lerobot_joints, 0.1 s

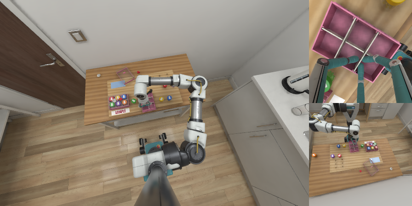R joints 105 27 -93 105 -87 90 77, 473 0 37, 6 -3 -100, -100 -3 -5, 9, tips 0 -11 199, 8 6 199, -9 6 199. Torso joints 250. Base. Camera 146 -17 897, 35 -7 -93, -21 -98 0
{"j1.pos": 105.3, "j2.pos": 26.6, "j3.pos": -92.5, "j4.pos": 105.2, "j5.pos": -86.6, "j6.pos": 90.0, "j7.pos": 76.9, "grip.pos": 5, "thumb_x.pos": 0.0, "thumb_y.pos": -11.5, "thumb_z.pos": 199.4, "index_x.pos": 8.2, "index_y.pos": 6.3, "index_z.pos": 199.2, "middle_x.pos": -9.0, "middle_y.pos": 6.2, "middle_z.pos": 198.6, "t1.pos": 250.2, "forward.pos": 0.0, "left.pos": 0.0, "turn_left.pos": 0.0}

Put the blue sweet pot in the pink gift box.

{"j1.pos": 105.5, "j2.pos": 26.6, "j3.pos": -92.3, "j4.pos": 105.1, "j5.pos": -86.3, "j6.pos": 90.3, "j7.pos": 76.8, "grip.pos": 9, "thumb_x.pos": 0.0, "thumb_y.pos": -16.4, "thumb_z.pos": 199.4, "index_x.pos": 14.2, "index_y.pos": 8.8, "index_z.pos": 199.2, "middle_x.pos": -14.4, "middle_y.pos": 8.7, "middle_z.pos": 199.6, "t1.pos": 250.2, "forward.pos": 0.2, "left.pos": 0.0, "turn_left.pos": 0.0}
